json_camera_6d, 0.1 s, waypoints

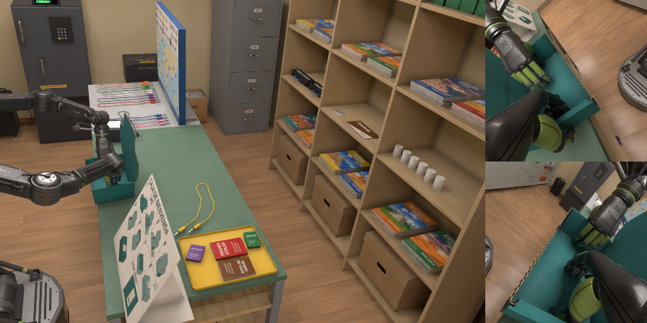R -561 118 1709, -7 84 53, -39 -51 76, 66, tips 18 5 124, 21 87 125, 4 85 125, -12 87 121, -27 90 109. L -641 22 1835, -18 73 66, -40 -67 63, 31, tips 15 -33 123, 21 -79 125, 4 -80 125, -12 -78 121, -28 -83 109. Base. Camera 1899, 7 -85 -52
{"right": {"position": [-0.561, 0.118, 1.709], "rotation": [-0.917, 0.153, -0.368, -0.392, -0.514, 0.763], "gripper": 0.066, "thumb": [0.018, 0.005, 0.124], "index": [0.021, 0.087, 0.125], "middle": [0.004, 0.085, 0.125], "ring": [-0.012, 0.087, 0.121], "little": [-0.027, 0.090, 0.109]}, "left": {"position": [-0.641, 0.022, 1.835], "rotation": [-0.901, 0.150, -0.408, -0.396, -0.666, 0.631], "gripper": 0.031, "thumb": [0.015, -0.033, 0.123], "index": [0.021, -0.079, 0.125], "middle": [0.004, -0.080, 0.125], "ring": [-0.012, -0.078, 0.121], "little": [-0.028, -0.083, 0.109]}, "base": [0.000, 0.000, 0.000]}

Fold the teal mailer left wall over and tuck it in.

{"right": {"position": [-0.562, 0.132, 1.714], "rotation": [-0.914, 0.140, -0.380, -0.395, -0.518, 0.759], "gripper": 0.065, "thumb": [0.015, 0.007, 0.125], "index": [0.021, 0.086, 0.125], "middle": [0.004, 0.087, 0.126], "ring": [-0.013, 0.088, 0.121], "little": [-0.027, 0.090, 0.109]}, "left": {"position": [-0.637, 0.025, 1.834], "rotation": [-0.903, 0.146, -0.404, -0.394, -0.656, 0.644], "gripper": 0.027, "thumb": [0.015, -0.034, 0.123], "index": [0.021, -0.074, 0.125], "middle": [0.004, -0.078, 0.125], "ring": [-0.012, -0.080, 0.122], "little": [-0.028, -0.083, 0.109]}, "base": [0.000, 0.000, 0.000]}
